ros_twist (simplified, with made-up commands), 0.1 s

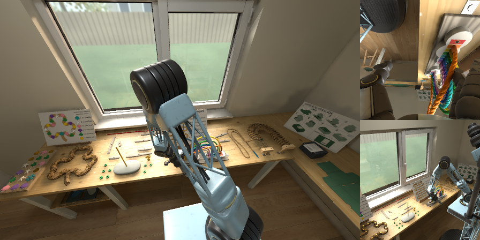R 458 49 100, -3 -58 -82, 100 -4 0, 139, tips 0 -83 176, 30 125 157, 0 80 179, -30 125 157. Base. Camera 24 188 906, 75 -14 -65, -19 -98 0

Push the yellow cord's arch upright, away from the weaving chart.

twist: {linear: {x: 0.034, y: -0.001, z: 0.005}, angular: {x: 0.00, y: 0.00, z: 0.00}}
gripper: {position: 0.137}
thumb: {thumb_x: 0.000, thumb_y: 0.000, thumb_z: 0.000}
index: {index_x: 0.000, index_y: 0.000, index_z: 0.000}
middle: {middle_x: 0.000, middle_y: 0.000, middle_z: 0.000}
ring: {ring_x: 0.000, ring_y: 0.000, ring_z: 0.000}
cmd_vel: {linear: {x: 0.000, y: 0.000}, angular: {z: 0.00}}
